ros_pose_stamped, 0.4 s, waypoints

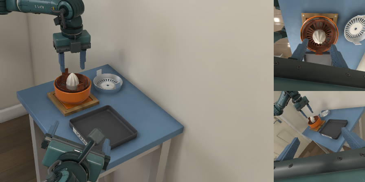R 292 -376 219, 59 76 -26, 70 -65 -30, 110. L 478 2 142, 0 0 -100, 98 -21 0, 57. Base. Camera 9 -870 755, 54 61 -58, 79 -61 9
right_pose: {position: {x: 0.2919, y: -0.3758, z: 0.2193}, orientation: {x: -0.760, y: -0.234, z: -0.495, w: 0.350}}
right_gripper: {position: 0.1100}
left_pose: {position: {x: 0.4782, y: 0.0021, z: 0.1419}, orientation: {x: -0.778, y: -0.629, z: 0.000, w: 0.001}}
left_gripper: {position: 0.0568}
base: {forward: 0.0000, left: 0.0000, turn_left: 0.000}

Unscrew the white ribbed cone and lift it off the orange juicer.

right_pose: {position: {x: 0.2920, y: -0.3758, z: 0.2196}, orientation: {x: -0.760, y: -0.234, z: -0.495, w: 0.350}}
left_pose: {position: {x: 0.4772, y: 0.0017, z: 0.0772}, orientation: {x: -0.778, y: -0.629, z: 0.004, w: 0.003}}
base: {forward: -0.0002, left: 0.0001, turn_left: 0.000}
